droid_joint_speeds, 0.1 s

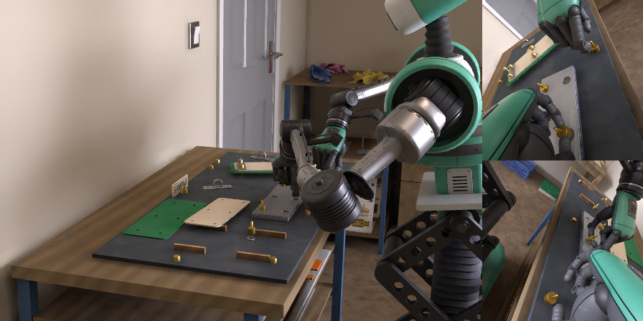R joints 39 85 -49 139 94 -49 -35, 311 -163 43, 0 0 -100, 18 98 0, 20, tips 17 22 106, 17 72 108, 6 44 74, -10 40 66, -21 39 59. L joints 50 41 -59 124 59 -68 -1, 381 1 33, 0 0 -100, -34 94 0, 5, tips 18 -32 107, 19 -59 109, 6 -45 63, -10 -43 56, -22 -41 51. Torso joints 228. Base. Camera -4 1742 600, 28 -92 -26, -96 -29 1

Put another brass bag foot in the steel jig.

[0.00, 0.00, 0.00, 0.00, 0.00, 0.00, 0.01, 0.79, 0.000, 0.000, 0.000, 0.000, 0.000, 0.000, 0.000, 0.000, 0.000, 0.000, 0.000, 0.000, 0.000, 0.000, 0.000, -0.06, 0.01, -0.03, -0.03, -0.05, 0.06, -0.04, 1.00, 0.000, 0.000, 0.000, 0.000, 0.000, 0.000, 0.000, 0.000, 0.000, 0.000, 0.000, 0.000, 0.000, 0.000, 0.000, 0.000, 0.000, 0.000, 0.00]
